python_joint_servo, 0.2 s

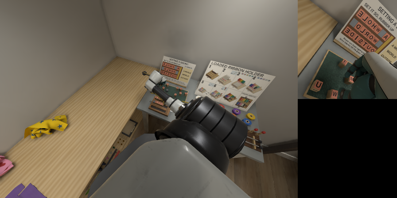R joints 5 31 86 -4 -80 74, 409 -530 81, 0 0 -100, 28 -96 0, 13, tips 15 27 124, 15 67 126, 6 43 74, -10 40 66, -21 39 59. Torso joints 446. Base. Head -44 55. Camera 43 -55 737, 40 -40 -82, -70 -71 0
arm.servo_j([0.089, 0.548, 1.500, -0.075, -1.404, 1.298])
arm.gripper.move(0.013)
arm.move_thumb(0.015, 0.027, 0.124)
arm.move_index(0.015, 0.067, 0.126)
arm.move_middle(0.006, 0.043, 0.074)
arm.move_ring(-0.010, 0.040, 0.066)
arm.move_little(-0.021, 0.039, 0.059)
torso.move(0.446)
base.move(0.000, 0.000, 0.000)
head.move(-0.774, 0.966)

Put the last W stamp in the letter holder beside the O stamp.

arm.servo_j([-0.005, 0.553, 1.560, -0.042, -1.285, 1.194])
arm.gripper.move(0.014)
arm.move_index(0.015, 0.066, 0.125)
arm.move_middle(0.006, 0.043, 0.073)
arm.move_ring(-0.010, 0.040, 0.065)
arm.move_little(-0.022, 0.040, 0.059)
head.move(-0.772, 0.965)
